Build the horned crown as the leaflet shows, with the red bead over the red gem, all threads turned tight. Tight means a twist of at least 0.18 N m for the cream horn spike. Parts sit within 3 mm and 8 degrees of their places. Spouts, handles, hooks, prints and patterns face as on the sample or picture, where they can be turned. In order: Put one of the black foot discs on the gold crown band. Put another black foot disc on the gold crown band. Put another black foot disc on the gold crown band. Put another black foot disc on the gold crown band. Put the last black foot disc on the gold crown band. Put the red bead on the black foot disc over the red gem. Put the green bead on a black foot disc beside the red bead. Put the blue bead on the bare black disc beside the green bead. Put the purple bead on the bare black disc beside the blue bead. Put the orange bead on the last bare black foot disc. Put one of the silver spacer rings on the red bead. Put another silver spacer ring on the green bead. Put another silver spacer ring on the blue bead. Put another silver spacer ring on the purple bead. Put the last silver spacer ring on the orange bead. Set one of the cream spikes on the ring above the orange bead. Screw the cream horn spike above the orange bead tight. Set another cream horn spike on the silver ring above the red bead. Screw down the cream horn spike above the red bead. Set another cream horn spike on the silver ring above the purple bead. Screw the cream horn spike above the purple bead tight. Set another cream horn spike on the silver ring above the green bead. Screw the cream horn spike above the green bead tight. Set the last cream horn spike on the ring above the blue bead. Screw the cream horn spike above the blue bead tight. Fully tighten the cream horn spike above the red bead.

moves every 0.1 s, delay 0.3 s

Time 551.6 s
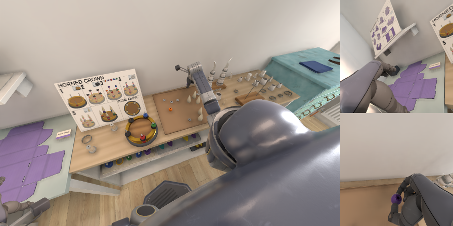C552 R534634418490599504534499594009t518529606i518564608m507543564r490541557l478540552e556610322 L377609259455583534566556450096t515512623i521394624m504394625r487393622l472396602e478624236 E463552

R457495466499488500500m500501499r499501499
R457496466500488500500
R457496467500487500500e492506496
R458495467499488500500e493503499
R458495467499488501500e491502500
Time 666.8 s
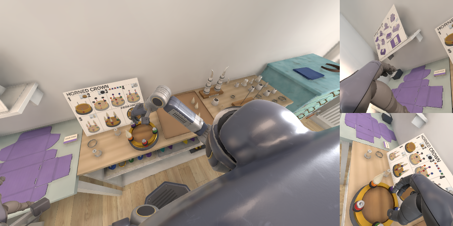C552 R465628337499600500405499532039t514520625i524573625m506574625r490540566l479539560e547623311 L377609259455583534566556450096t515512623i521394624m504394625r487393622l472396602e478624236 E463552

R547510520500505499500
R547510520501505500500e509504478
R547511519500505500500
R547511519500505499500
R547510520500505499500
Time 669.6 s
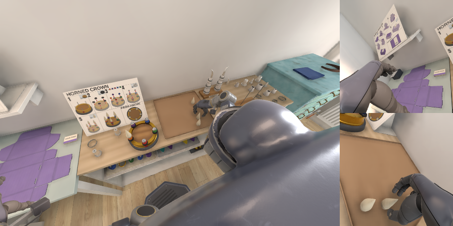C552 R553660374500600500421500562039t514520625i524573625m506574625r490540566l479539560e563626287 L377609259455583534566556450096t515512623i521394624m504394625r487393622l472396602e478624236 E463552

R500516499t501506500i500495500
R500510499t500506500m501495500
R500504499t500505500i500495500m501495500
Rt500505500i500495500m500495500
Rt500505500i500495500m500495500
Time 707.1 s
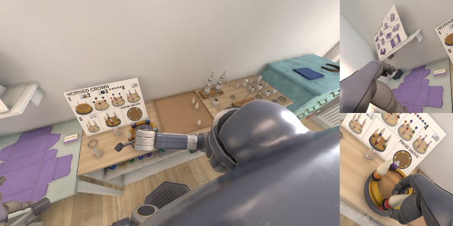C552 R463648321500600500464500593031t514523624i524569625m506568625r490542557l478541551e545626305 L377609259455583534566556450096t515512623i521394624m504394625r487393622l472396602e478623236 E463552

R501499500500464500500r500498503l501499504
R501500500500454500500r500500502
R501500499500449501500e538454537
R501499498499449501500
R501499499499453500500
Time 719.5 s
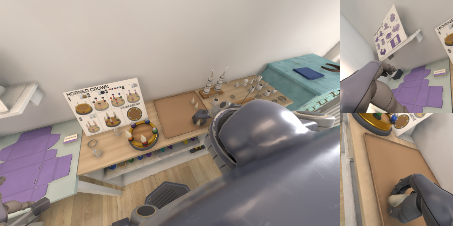C552 R551670360500600500411500545024t515526624i524566625m507565625r490540566l478539559e603576294 L377609259455583534566556450096t515512623i521394624m504394625r487393622l472396602e478624236 E463552

R499494499t501514496i499495498m499495497r500500497l501500497
R499486499t502517495i499492498m500492497
R500474499t501515496r500500497l501500497
R500463498t501515496i499491498r500500497l500500498e505473497
R495459498l500500498e504467499
R489462497500498500500r500500497l500500498e502470501
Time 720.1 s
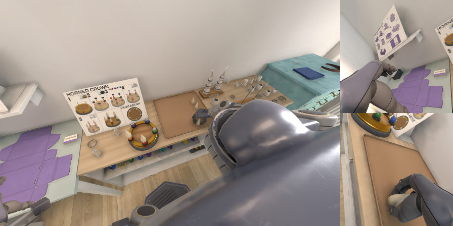C552 R550667360500600500411500545020t515529624i524565625m506563625r490540563l479539557e603574293 L377609259455583534566556450096t515512623i521394624m504394625r487393622l472396602e478624236 E463552

R482472497500492500500l500501498
R478482497500486500500r500501497l500501498
R473490496500483500500
R470494496500483500500
R467496495500483500500r499501498l500501499e490502524
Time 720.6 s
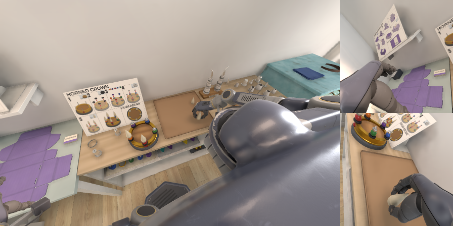C552 R546649360500600500409500541020t515529624i524564625m506563625r490540559l479540553e605560294 L377609259455583534566556450096t515512623i521394624m504394625r487393622l472396602e478624236 E463552

R467496495500483500500e487501527
R466496495500483500500e485501528
R466496495500483501500r500502499e484503527
R466496495500482501500
R467496494500483500500
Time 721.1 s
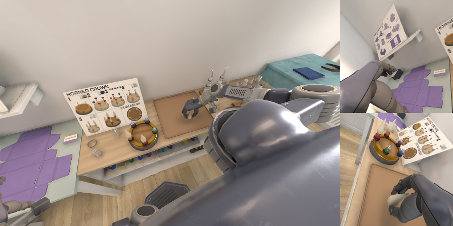C552 R530645358500600500400500509020t515529624i524564625m506563625r490542556l478541551e600560306 L377609259455583534566556450096t515512623i521394624m504394625r487393622l472396602e478624236 E463552

R467496495500483500500
R467496495500483500500e474503528
R466497495500483500500
R466497495500483500500
R467497494500483500500
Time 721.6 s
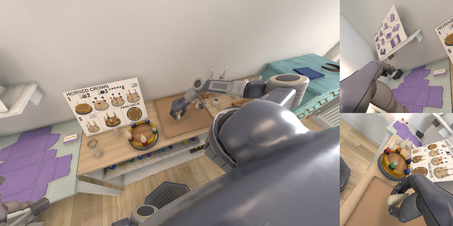C552 R511643356500600500403500476020t515529624i524564625m506563625r490543556l478541551e590562321 L377609259455583534566556450096t515512623i521394624m504394625r487393622l472396602e478624235 E463552

R467495495501483500500e467502523
R466496495501483500500e464502522
R466496495500483500500e464503519
R467496494500483500500e460504518
R467496494500483500500e458503516
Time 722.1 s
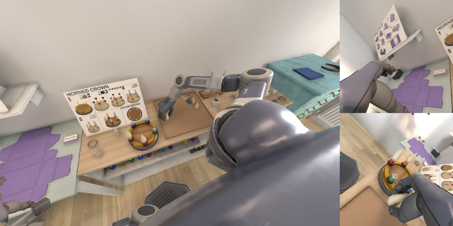C552 R493642355500600500416500446020t515529624i524564625m506563625r490543556l478541551e574564334 L377609259455583534565556450096t515512623i521394624m504394625r487393622l472396602e478623236 E463552

R466496494500483501500e458502513
R466496495500483501500
R467496495501483500500
R467497495501483500500
R467497495500483500500
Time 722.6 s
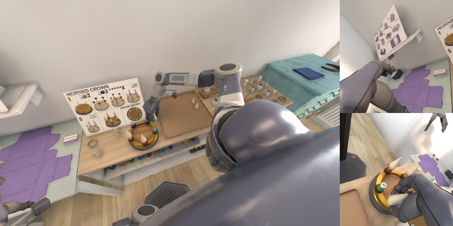C552 R474640353500600500438500421020t515529624i524564625m506563625r490543556l478541551e553566344 L377609259455583534566556450096t515512623i521394624m504394625r487393622l472396602e478623236 E463552

R467496495500483500500e449500498
R467497495501482500500e446499494
R469497495501483500500e448502490
R473499495500484500500e451504486
R478502496500486500500
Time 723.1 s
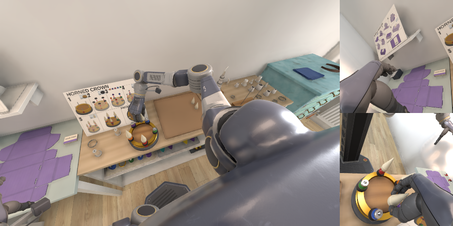C552 R456639351500600500467500406020t515529624i524564625m506563625r490543556l478541551e527567346 L377609259455583534566556450096t515512623i521394624m504394625r487393622l472396602e479623236 E463552

R485506497501492500500
R492509498
R497506499
hold
hold
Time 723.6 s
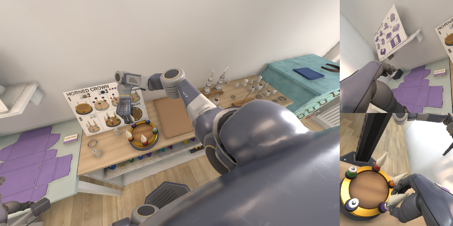C552 R443640350500600500493500400020t515529624i524564625m506563625r490543556l478541551e504569340 L377609259455583534566556450096t515512623i521394624m504394625r487393622l472396602e479623236 E463552

hold
hold
hold
R502500499
hold
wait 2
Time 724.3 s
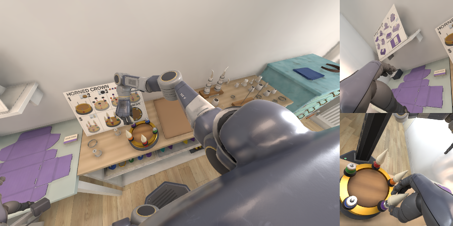C552 R441641350500600501493501400020t515529624i524564625m506563625r490543556l478541551e502570339 L377609259455583534566556450096t515512623i521394624m504394625r487393622l472396602e479623236 E463552

Rt500515496i498491497
Re500510498
Re500513498
Re500515497
Re498514497
Re498514496
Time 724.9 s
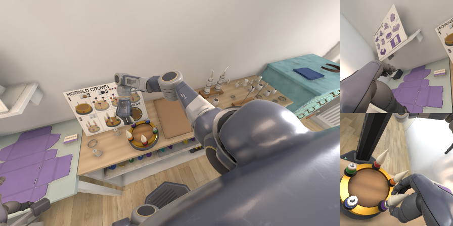C552 R442641350500600501493501400020t514529624i524564625m506563625r490543556l478541551e503572339 L377609259455583534566556450096t515512623i521394624m504394625r487393622l472396602e479623236 E463552

Re497512496
Re496513495
Re496513494
Re495512494
Re496510494
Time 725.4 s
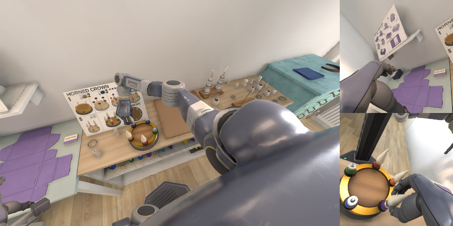C552 R442641350500600500493500400020t513528624i524564625m506563625r490543556l478541551e503580338 L377609259455583534566556450096t515512623i521394624m504394625r487393622l472396602e479623236 E463552

Rt503516496
hold
hold
R500500499500500499500
R499502500501500496500
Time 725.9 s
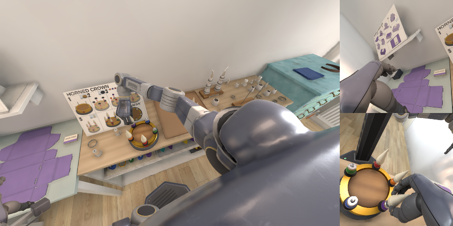C552 R442642350500600500493500400020t514529624i524564625m506563625r490543556l478541551e502585335 L377609259455583534566556450096t515512623i521394624m504394625r487393622l472396602e479623236 E463552

R499503500501500495500
R499504500
R500504500
R501504499
R502505499
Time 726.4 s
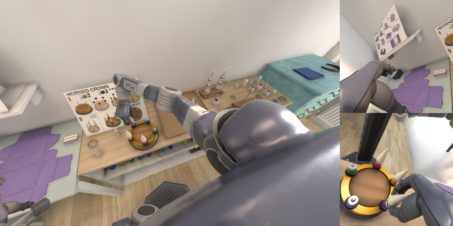C552 R441643350505600501493501400020t514529624i524564625m506563625r490543556l478541551e498584334 L377609259455583534566556450096t515512623i521394624m504394625r487393622l472396602e479623236 E463552

R502505499
R501504499
R501502499
R501499499
hold
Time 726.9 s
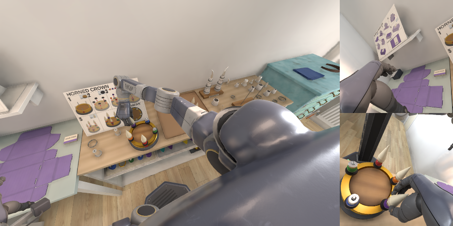C552 R441646350505600501493501400020t514529624i524564625m506563625r490543556l478541551e497584333 L377609259455583534566556450096t515512623i521394624m504394625r487393622l472396602e479623236 E463552

hold
hold
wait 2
R502500499500503503500
R502500499499508505500t502515496m500495499
R502499499499515504500
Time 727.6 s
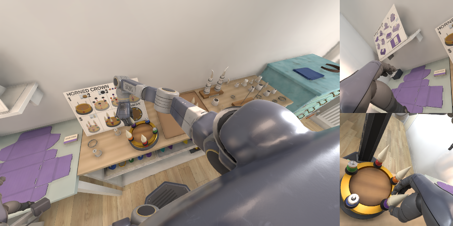C552 R441646350505600501493501400020t514529624i524564625m506563625r490543556l478541551e497584333 L377609259455583534566556450096t515512623i521394624m504394625r487393622l472396602e479623236 E463552

R501500499500523501500t502514496i499492498
R501500499500535500500i499493498
R501500498500545500500
R501500498500550500500e550532493
R501500499500551500500
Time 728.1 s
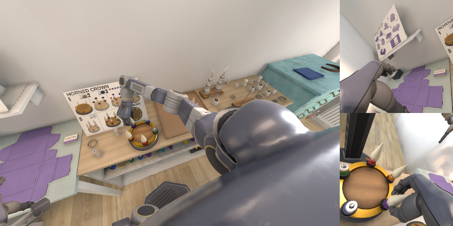C552 R441646350500600500471500404020t514529624i524564625m507563625r490543556l478541551e508591335 L377609259455583534566556450096t515512623i521394624m504394625r487393622l472396602e479623236 E463552

R501500498500550500500
R501500498500550500500t504513497
R501500498500550500500
R501500498501550500500
R500500498501551500500
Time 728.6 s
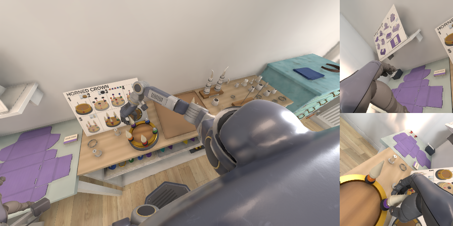C552 R441646350501600500407500464020t513529624i524564625m507563626r490543556l478541551e532607330 L377609259455583534566556450096t515512623i521394624m504394625r487393622l472396602e478623236 E463552

R500500498500551499500
R500500498500550499500e481509488
R500500498500550499500
R500500498501550499500
R500500498501549499500e462494501
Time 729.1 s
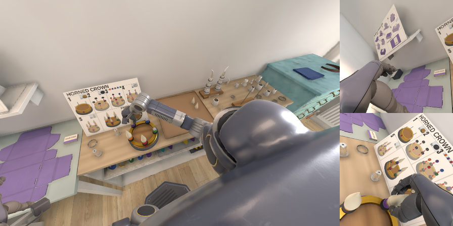C552 R441646350500600499417500555020t513529624i524564625m507563626r490543556l478541551e535619318 L377609259455583534566556450096t515512623i521394624m504394625r487393622l472396602e478623236 E463552

R500500498501540499500
R500500498500529499500t503510497i499495498m500495498
R500500498500516499500t501503499i500498499m500498499
Rt500499500i500501500m500501500
Rt500498500i500502500m500502500
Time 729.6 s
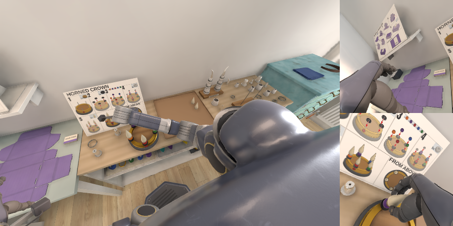C552 R441646350499600500489500599020t514529624i524564625m507563626r490543556l478541551e520619316 L377609259455583534566556450096t515512623i521394624m504394625r487393622l472396602e479623236 E463552

Rt500497500i500503500m500503500
Rt500496500i500504500m500504500
hold
Rt501498500i500501500m500503500r500499501l500499501
R500500500500499500500t501500500r500499502l500499504
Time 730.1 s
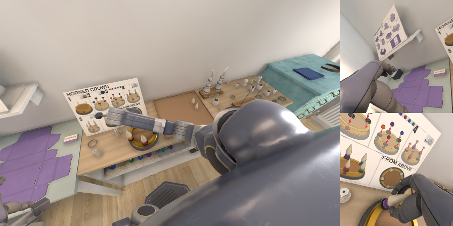C552 R441646350499600500504500600025t513526624i524567625m507566626r490543556l478541551e516618316 L377609259455583534566556450096t515512623i521394624m504394625r487393622l472396602e479623236 E463552

R500502500500495500500t501500500r500498506l500499503
R500504500500489500500r500499504l501499506
R501503499500482500500t501500500i500501500r500497504
R501501500500476500500r500498504l501499504
R501500499500465500500e528504502
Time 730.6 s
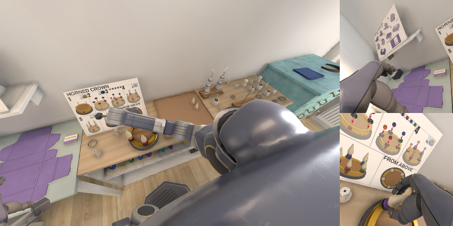C552 R441646350500600500500500600031t514523624i524569625m507570626r490542559l478540554e516618316 L377609259455583534566556450096t515512623i521394624m504394625r487393622l472396602e479623236 E463552

R501499499500456500500
R501499499500452500500r500501501
R500499499500450501500r500501501e526493511
R500499500500450501500r500501501
R501499500500451500500
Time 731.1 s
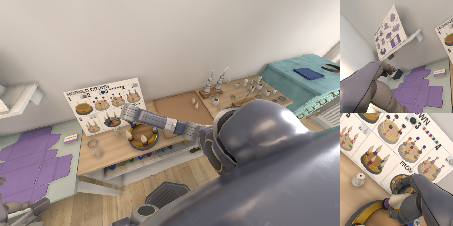C552 R441647350501600500447501585032t515523624i524570625m507570626r490539564l479539559e529620316 L377609259455583534566556450096t515512623i521394624m504394625r487393622l472396602e479623236 E463552

R501499500500451500500
R500499500499450501500
R500499499499450501500
R500498499500450500500
R500499499500450500500
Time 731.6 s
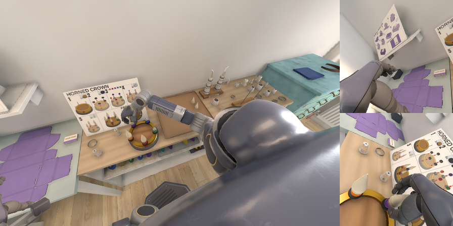C552 R441647350501600501400501508032t515523624i524570625m507570626r490540566l479539559e537613325 L377609259455583534566556450096t515512623i521394624m504394625r487393622l472396602e478624236 E463552

R499498499499450501500
R500499498500450501500
R500499498500452500500t500504500i500497500m500495499
R500499499500461500500t500505500i500496500m500494499
R500499499500472500500m500495500
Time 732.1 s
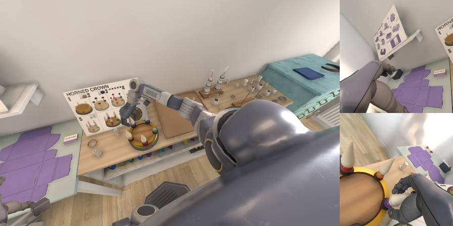C552 R441647350500600500435500424032t515523624i524570625m507570626r490540566l479539559e521599335 L377609259455583534566556450096t515512623i521394624m504394625r487393622l472396602e478623236 E463552

R502500499501485500500t500499500i500496500m500496500
Ri500496500m500496500
Ri500496500m500495500
Ri500498500m499500500
R501500500500502500500t501506499m499498499
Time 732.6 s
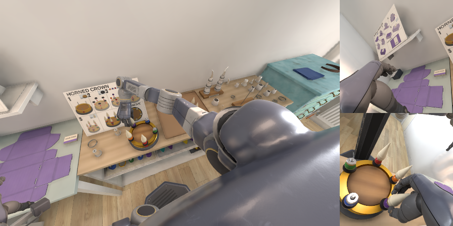C552 R441647350500600500493500400024t515526625i524566625m507564625r490540566l479539559e499586333 L377609259455583534566556450096t515512623i521394624m504394625r487393622l472396602e479623236 E463552

R501500500500511500500t501512498i499496499m499496498r500500497l500500498e513504505
R501499500500522500500t501515496i499494498m500493497l501500497
R502500499500536500500r500500497
R502500499500546500500t502514497i498492498m500492497r500500497l501501497
R502499499500550500500r500500497e554532496
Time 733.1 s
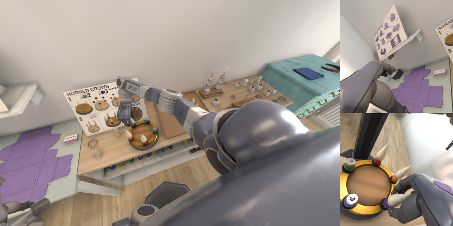C552 R441647350500600500486500401021t515527624i524564625m506562625r490540565l479539559e502587334 L377609259455583534566556450096t515512623i521394624m504394625r487393622l472396602e479623236 E463552

R501499499500552500500t504513497r500500497l500500498
R501499498500552500500r500501497l500500498
R501500498500551500500
R501500498500551500500r500501498l500501498
R501500497501551500500
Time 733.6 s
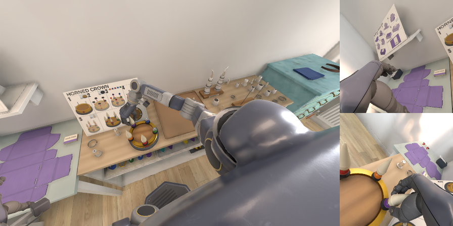C552 R441647350501600500418501443020t513528624i524563625m506562625r490540560l479540555e528603333 L377609259455583534566556450096t515512623i521394624m504394625r487393622l472396602e478623236 E463552

R500500497501551500500
R500499497500551500500r499501499l500501499e491516482
R500499497500552500500
R499500497500552499500
R499500497501551499500t504514496r500501499e465500496
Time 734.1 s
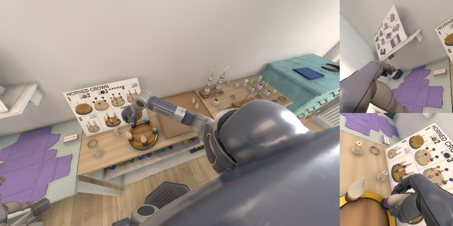C552 R441647351500600500407500536020t514528624i523563625m506562625r490541557l479541552e538616321 L377609259455583534566556450096t515512623i521394624m504394625r487393622l472396602e478623235 E463552

R499499497501549499500
R499499497501541499500
R498499498501530499500t503510498i499494498m500494498
R498499498500516499500t501504499i500498499m500498499
Rt500499500i500501500m500501500
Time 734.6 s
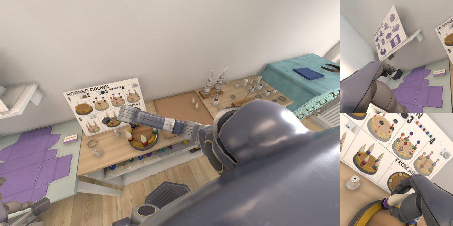C552 R441647351499600499476501597020t514528624i523563625m506562625r490542556l478541551e523619317 L377609259455583534566556450096t515512623i521394624m504394625r487393622l472396602e478623236 E463552

Rt501498500i500503500m500502500
R499499498t501497500i500503500m500503500
Rt501496500i500504500m500504500
Rt501498500i500504500m500505499r500499504l500499502
Rt501500500l501498505
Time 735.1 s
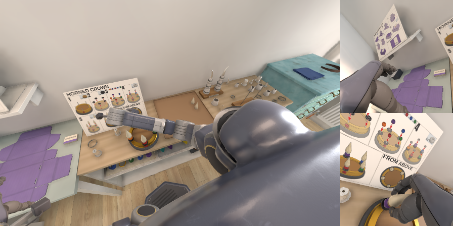C552 R441647350500600500504500600024t513526624i524565625m506564626r490543556l478541551e516617317 L377609259455583534566556450096t515512623i521394624m504394625r487393622l472396602e478623236 E463552

R501500499501498500500m500502500r500500505l500499504
R501500499500489500500r500499505
R501500499500478500500r500500503l500500502e520503503
R501499500500465500500r500500502
R501499500500454500500r500500502
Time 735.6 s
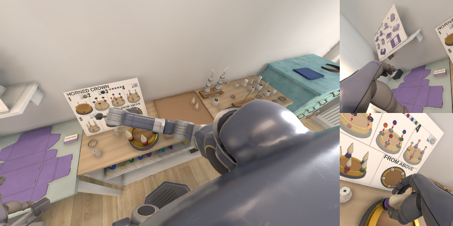C552 R441647350500600500502500600031t514523624i524570625m506570625r490542560l478540555e516617317 L377609259455583534566556450096t515512623i521394624m504394625r487393622l472396602e479623236 E463552

R501499499500450501500l500500502e536501504
R501499499500449501500
R500499500500449500500r500499501
R500499500500449500500l501500501
R500499500499449501500
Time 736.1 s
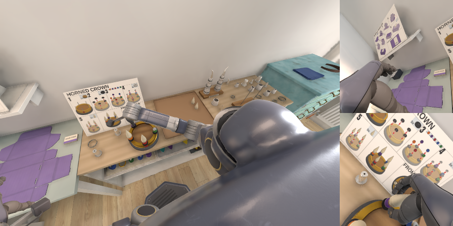C552 R441647350501600500438501578031t514524624i524570625m506570625r490541565l478540558e531619318 L377609259455583534566556450096t515512623i521394624m504394625r487393622l472396602e478623236 E463552

R501499499499448501500l501499501
R500498499499448501500
R500498499500449500500
R499498499500449500500
R499499499500448501500
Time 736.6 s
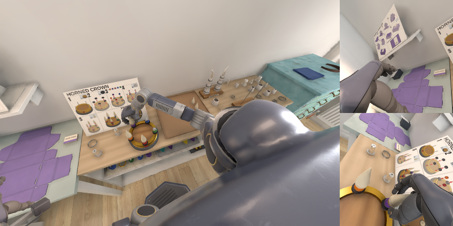C552 R441648350501600500400501493031t515524624i524570625m506570625r490540566l479539559e537610327 L377609259455583534566556450096t515512623i521394624m504394625r487393622l472396602e478623236 E463552

R500499499500448501500
R500499499500450500500t500504500i500496500m500496500
R500499498500460500500t500505500i500495500m500495500
R501499498500471500500i500495500m500495500
R502499499500485500500t500499500i500495500m500495500
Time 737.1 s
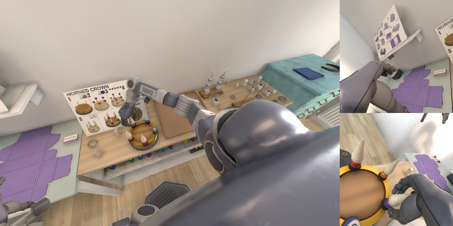C552 R441647350500600500450500414031t515524624i524570625m506570625r490540566l479539560e516595336 L377609259455583534566556450096t515512623i521394624m504394625r487393622l472396602e479623236 E463552

R501499499500495500500i500495500m500495500
Ri500499500m500495500
R501500500t500506499i500499499m500499499
Rt501512498i499496499m500498498r500500498l500500498
R501500500501502500500t501513497i499495498m500497497r500500497
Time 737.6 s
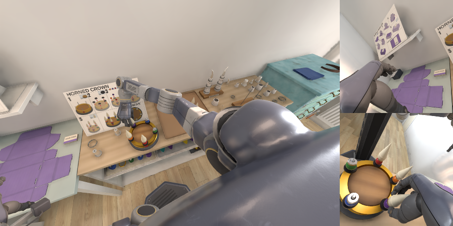C552 R441647350500600499493499400024t515525625i524563626m506563626r490540566l479539560e499586334 L377609259455583534566556450096t515512623i521394624m504394625r487393622l472396602e479623236 E463552

R501500499501511500500t501510497i499494498m500495498r500500497l501500497e515505507
R501500499500523500500t501510497i499493498m500494498r500500497
R501500499500536500500t501510498r500500497l501501497
R501499499500543500500r500500497
R501499499500536501500t502512497r500500497l500500498
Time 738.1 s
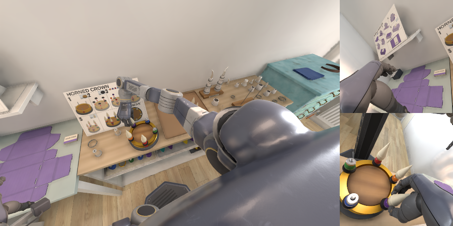C552 R441647350500600500486500401021t515528624i524564625m506563625r490540563l479539558e502587335 L377609259455583534566556450096t515512623i521394624m504394625r487393622l472396602e479623236 E463552

R501499499500524501500t503514497i499493498m500494498r500501497l500500498e526514498
R500499499500518500500i499492498l500500498
R500499499500517500500t504515497r500501498l500501498
R501499498500517500500
R501499499500519500500
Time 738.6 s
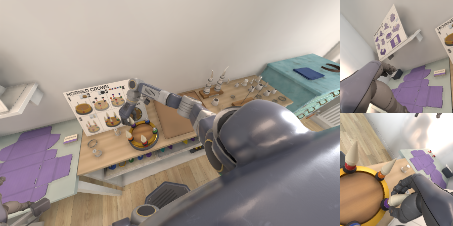C552 R441647350500600500431500427020t514527624i524563625m506562625r490540559l479539554e523599335 L377609259455583534566556450096t515512623i521394624m504394625r487393622l472396602e478623236 E463552

R501500499500531500500t504515496r499501499l500501499
R501500498500544500500e527519486
R501500498500549500500
R500500498500549500500m500493497r500502499
R500500498499549500500
